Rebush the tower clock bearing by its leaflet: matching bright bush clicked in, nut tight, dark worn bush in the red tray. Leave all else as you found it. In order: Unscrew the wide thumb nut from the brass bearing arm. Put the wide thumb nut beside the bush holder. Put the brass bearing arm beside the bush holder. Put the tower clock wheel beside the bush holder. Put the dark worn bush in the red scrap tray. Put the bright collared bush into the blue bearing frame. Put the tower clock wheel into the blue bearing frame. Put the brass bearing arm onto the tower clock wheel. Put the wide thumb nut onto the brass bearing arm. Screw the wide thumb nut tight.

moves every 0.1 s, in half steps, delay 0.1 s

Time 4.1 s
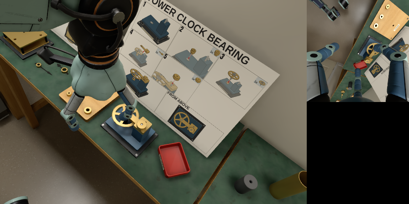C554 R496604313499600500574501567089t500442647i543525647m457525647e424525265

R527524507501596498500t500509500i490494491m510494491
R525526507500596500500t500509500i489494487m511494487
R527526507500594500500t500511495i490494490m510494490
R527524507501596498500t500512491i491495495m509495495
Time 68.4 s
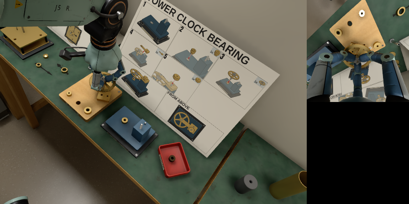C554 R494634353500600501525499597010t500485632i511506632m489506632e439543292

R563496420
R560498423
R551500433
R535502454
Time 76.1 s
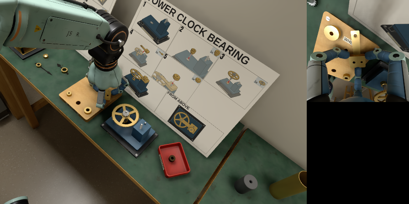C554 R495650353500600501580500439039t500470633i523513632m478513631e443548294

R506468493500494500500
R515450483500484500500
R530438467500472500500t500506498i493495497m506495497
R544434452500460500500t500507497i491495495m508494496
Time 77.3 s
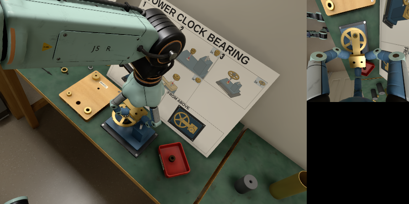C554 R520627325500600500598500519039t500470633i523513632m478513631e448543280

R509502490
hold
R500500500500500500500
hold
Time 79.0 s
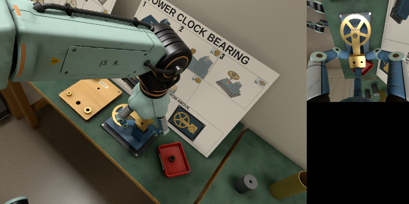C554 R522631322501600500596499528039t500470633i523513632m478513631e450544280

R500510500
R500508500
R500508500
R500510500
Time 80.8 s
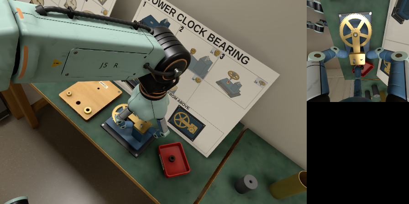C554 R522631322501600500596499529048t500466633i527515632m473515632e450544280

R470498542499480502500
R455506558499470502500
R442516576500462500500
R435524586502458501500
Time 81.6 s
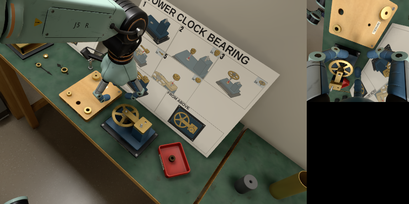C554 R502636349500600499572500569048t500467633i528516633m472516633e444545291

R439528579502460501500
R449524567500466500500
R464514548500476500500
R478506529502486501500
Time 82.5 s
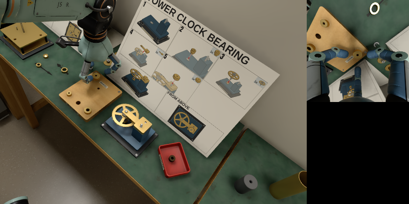C554 R486643370500600500542500591048t500467633i528516633m472516633e440551302

R500508500t500505499i495497500m505497500
R500516500
R500524500
R500526500t500504500i495497500m505497500
R500520500t500506500i495498500m505497500
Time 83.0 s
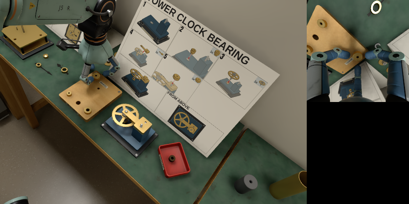C554 R486647370500600500542500591038t500472633i523513633m477513633e440552303

R500514500t500506500i495497500
Ri495497500m505497500
Rt500503500i495497500m505497500
Rt500503500i495497500m505497500
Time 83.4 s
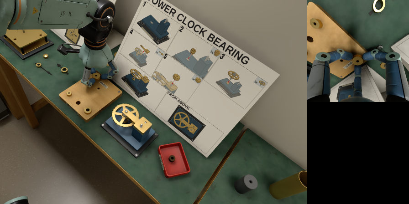C554 R486650370500600500542500591026t500478633i518510633m482510633e441553304

Rt500499500i499499499m501500499
Rt500502498i494497496m505497496
Rt500506495i490494492m510494492
Rt500509494i487493490m512493491
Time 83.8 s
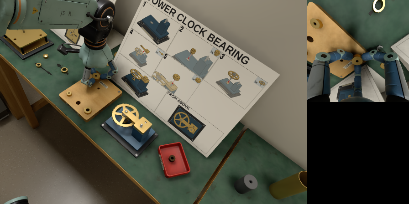C554 R486650370500600500542500591023t500478633i516509633m484509633e441553304

Ri489493492m511494493
Rt500508496
hold
hold
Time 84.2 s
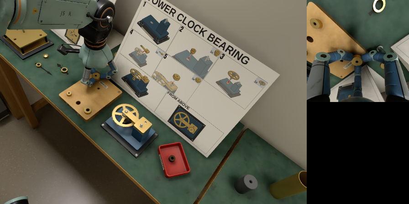C554 R486650370500600500542500591020t500479631i514508631m486508631e441553304

R500496500
R502492499500498500500
R506484491500488500500
R513478483500476500500
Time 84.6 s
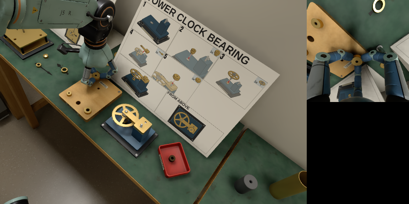C554 R486649370500600500542500591020t500479632i514508631m486508631e441553303

R524470465500454500500
R535466447500432500500
R545464433500416500500
R551464425500404500500t500508495i490493494m509493494
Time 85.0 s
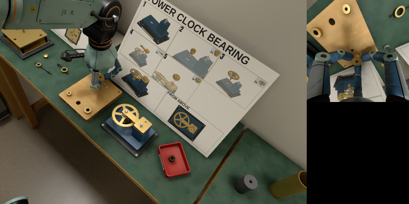C554 R491643363500600500509500600020t500479632i514508631m486509631e441549298

R554464423500398500500
R552464423498398499500
R552468423498400499500
R553472425498400499500
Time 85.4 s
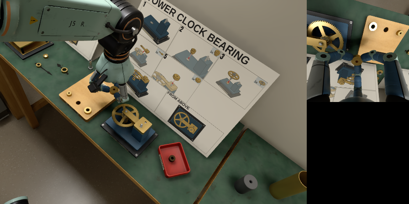C554 R503635346500600501439499579020t500479632i514508632m485508631e443544289

R553476425498400499500
R551478425500398500500
R548482430501406498500
R541486439501420498500
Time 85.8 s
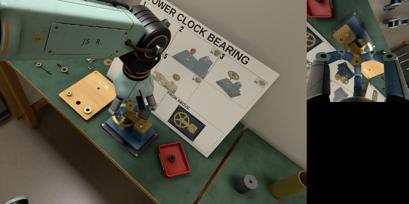C554 R514630330499600500401499516020t500479632i514508632m485508631e446542282

R528492458498444499500
R517498476498466499500
R509500490500484500500
R503500497
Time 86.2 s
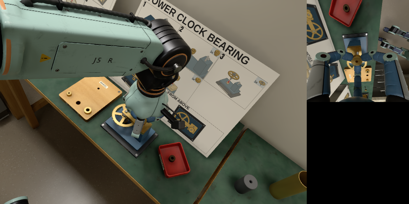C554 R521628320500600500404500472020t500479632i514508632m485508631e448542278

hold
hold
hold
R500500500499500498500
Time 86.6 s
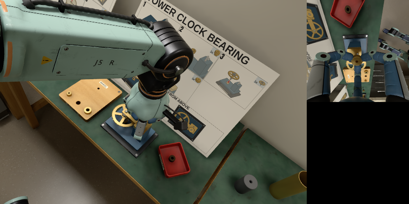C554 R521628320500600500405500470020t500479632i514508632m485508631e448542278

R499502498
R497504497
R499504498
R501506498i491492493m509493494
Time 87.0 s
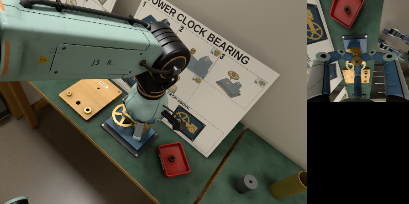C554 R521628319501600500405500470020t500479632i514508632m485508631e448541278

R501508498
R500508500
R500508500
R500510500
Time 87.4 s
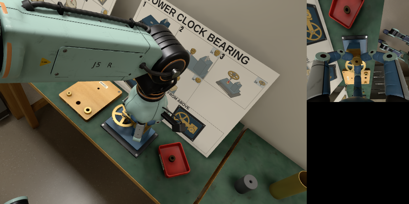C554 R521630319501600500405501470020t500479632i515507632m485508631e448542278

R500510500
R500508500
hold
hold
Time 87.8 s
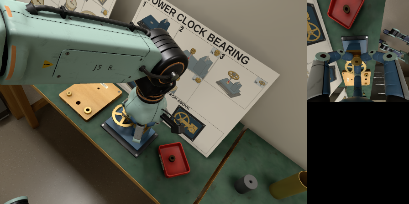C554 R521631319501600500405501470020t500479631i515507632m485508631e448542278

R500502500500528500500t500510494i490493493m510491493
R500502500500562500500
R499500502500590500500i489493492
R499500502500608500500
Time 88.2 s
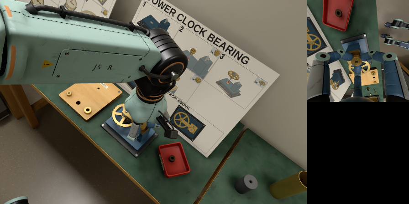C554 R521631319501600500400501500020t500479631i514507631m485508631e448542278

R500502500502616501500
R500502500502618501500
R502500501500616500500
R502500501500618500500
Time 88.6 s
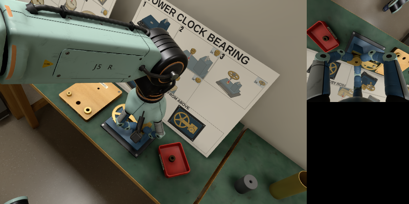C554 R521632320501600500435500576020t500479631i514507631m485508632e448542278

R502500499500618500500
R502500499502616501500
R501500498502618501500
R501500496500618500500i490493494m511490492
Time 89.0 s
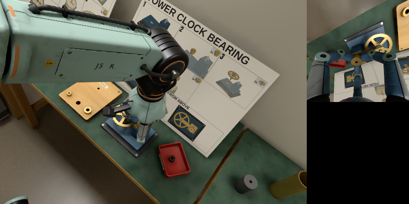C554 R521632320501600500518500598020t500479631i514507631m485508632e449543279

R501500496500618500500
R499500496502618501500
R499500496502618501500
R499502496502618501500
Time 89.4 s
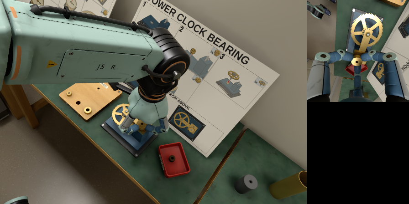C554 R522632320501600500588499548020t500480631i514507632m485508632e449543279

R499502496500618500500i489492492m511490491
R497500497500616500500
R497500497500616500500
R497500497502618501500
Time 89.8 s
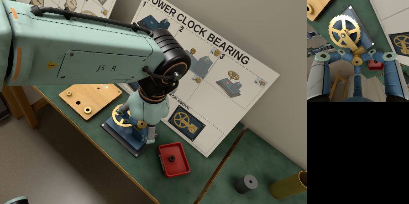C554 R522632319501600500592499461020t500480631i515507632m485508632e449543278

R496500499502616501500
R496500499500620500500
R496500499500620500500i487494491m509490492
R496500501500618500500
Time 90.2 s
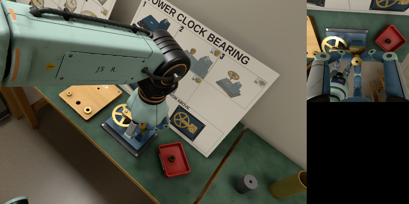C554 R522632319500600500529500404020t500479631i516506632m485507631e449543278

R496500501500618500500
R496500501500614500500
R498500501500598500500
R498500501500574500500
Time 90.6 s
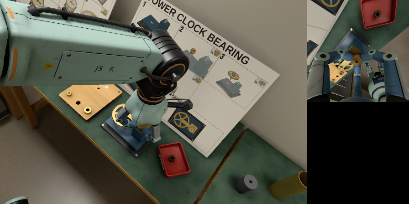C554 R521632319500600500446500416020t500479631i515507632m485507631e449542278

R498500499500542500500
R500500500500514500500
hold
hold
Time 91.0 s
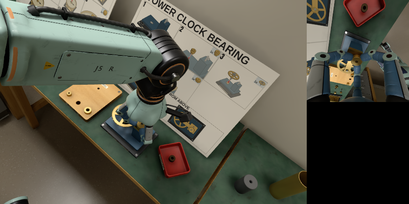C554 R521632319500600500426500433020t500479631i515507631m485507631e449542278

R500500500500496500500t500508496i491495494m508493494
R500500500500490500500t500503499i497498499m503498499
R500500500500468500500t500499500i501500500m499500500
R500500500500440500500t500497500i503501500m498501500
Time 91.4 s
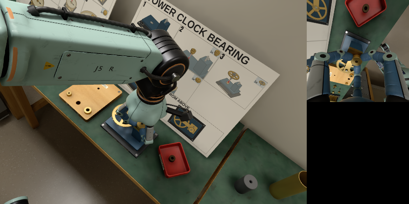C554 R521632319500600500430500428021t500478632i515507632m484507632e449542278

R499502502500412500500t500497499i503501499m498501499
R499502502500394500500
R500500500500384500500t500501500m499501500
R500498500500384500500
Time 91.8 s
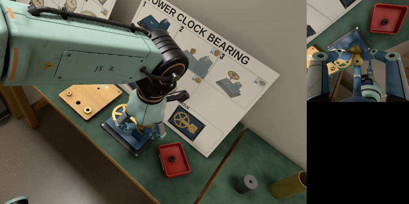C554 R521632319500600500492500400027t500475631i518509632m482508631e449542278

R500498500500384500500
R500500500500384500500
R499500502500382500500i499498500
R499500502500384500500
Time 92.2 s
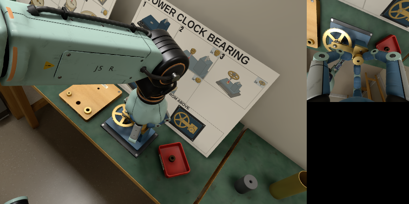C554 R521632319500600500571500430027t500477631i519510632m482508631e448542278

R500500500500382500500i498497499
R500500500500384500500
R500500500500384500500
R500500500500382500500i497498499
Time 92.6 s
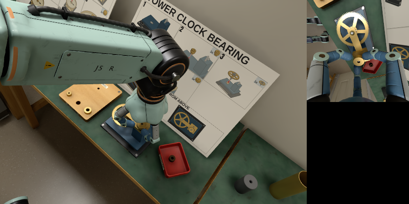C554 R521632319500600500599500511027t500477631i519509632m482508632e449542278

R498498499498386499500
R500498500498384499500i497498499
R500500500500382500500
R500500500500382500500
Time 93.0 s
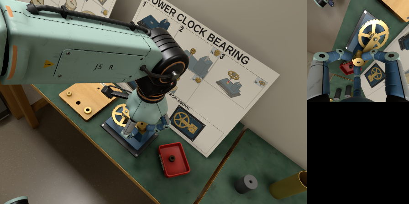C554 R521631319501600500555500583026t500477631i517508632m481508632e448542278

R500500500500384500500
R500500500500384500500i499499498
R500500500500384500500
R500498500498382499500
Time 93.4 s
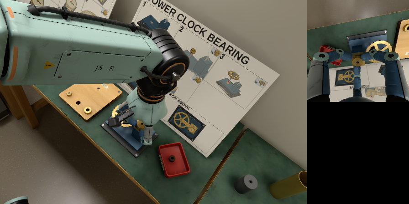C554 R521631319500600500472500596026t500477631i517508631m481509632e449542278

R500498500498382499500i500500499m502500499
R500500500500388500500
R500500500500404500500i501500500
R501500498500424500500i501500501
